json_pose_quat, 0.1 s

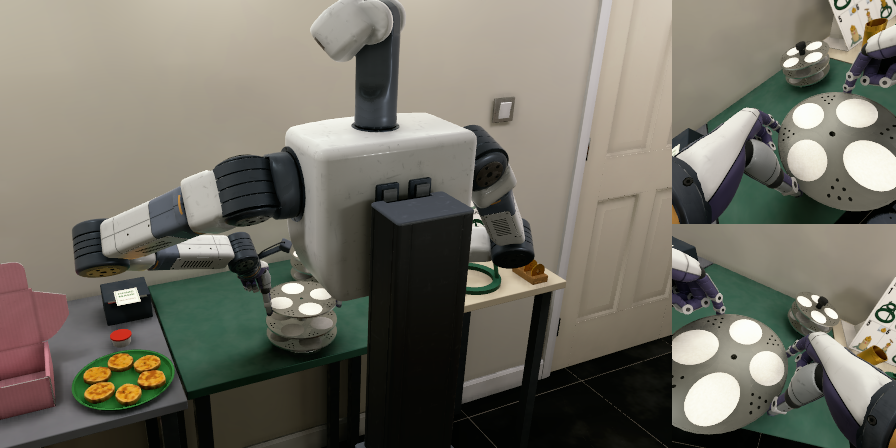R 423 -87 133, 4 26 -97, 99 -13 1, 54, tips 9 -1 125, 15 92 127, 6 45 63, -10 43 56, -22 42 51. L 455 66 133, -6 -26 -96, -96 27 -1, 60, tips 9 7 124, 14 -92 126, 6 -43 72, -10 -41 64, -21 -39 58. Base. Camera -887 499 937, 84 -38 -39, -41 -91 1
{"right": {"position": [0.423, -0.087, 0.133], "rotation": [0.083, -0.746, -0.653, -0.100], "gripper": 0.054, "thumb": [0.009, -0.001, 0.125], "index": [0.015, 0.092, 0.127], "middle": [0.006, 0.045, 0.063], "ring": [-0.010, 0.043, 0.056], "little": [-0.022, 0.042, 0.051]}, "left": {"position": [0.455, 0.066, 0.133], "rotation": [0.104, 0.597, -0.791, 0.085], "gripper": 0.060, "thumb": [0.009, 0.007, 0.124], "index": [0.014, -0.092, 0.126], "middle": [0.006, -0.043, 0.072], "ring": [-0.010, -0.041, 0.064], "little": [-0.021, -0.039, 0.058]}, "base": [0.000, 0.000, 0.000]}

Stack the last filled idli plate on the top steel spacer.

{"right": {"position": [0.424, -0.084, 0.130], "rotation": [0.085, -0.747, -0.652, -0.103], "gripper": 0.039, "thumb": [0.015, 0.004, 0.127], "index": [0.015, 0.087, 0.128], "little": [-0.021, 0.041, 0.052]}, "left": {"position": [0.454, 0.065, 0.131], "rotation": [0.105, 0.596, -0.791, 0.085], "gripper": 0.042, "thumb": [0.015, -0.002, 0.126], "index": [0.015, -0.084, 0.126], "middle": [0.007, -0.043, 0.069], "ring": [-0.010, -0.041, 0.061], "little": [-0.021, -0.039, 0.056]}}
